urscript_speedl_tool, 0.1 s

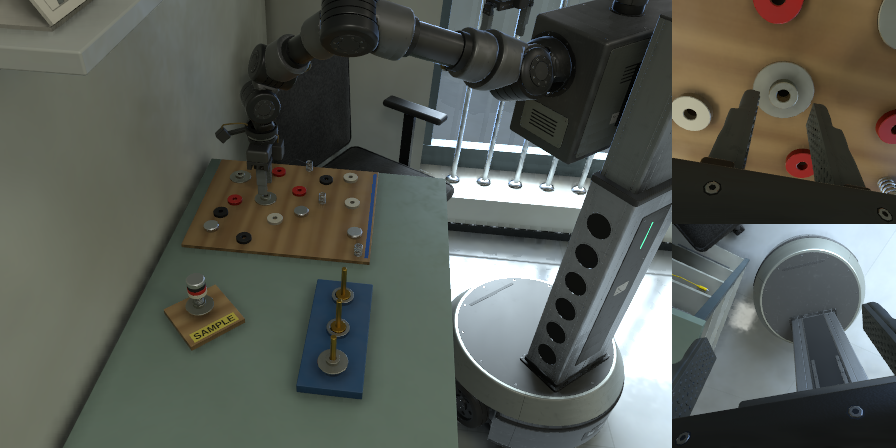R 419 541 1392, 0 100 0, 85 0 53, 110. L -144 784 1089, 0 100 0, 12 0 99, 37. Base. Camera 1616, 2 64 77, 100 -2 0

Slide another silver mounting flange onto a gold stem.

speedl(in_tool([0.000, 0.000, 0.000, 0.00, 0.00, 0.00]), a=5) # right
rq_move(0) # right
speedl(in_tool([0.001, 0.001, 0.062, 0.00, 0.00, 0.00]), a=5) # left
rq_move(170) # left
set_base([0.000, 0.000, 0.00])
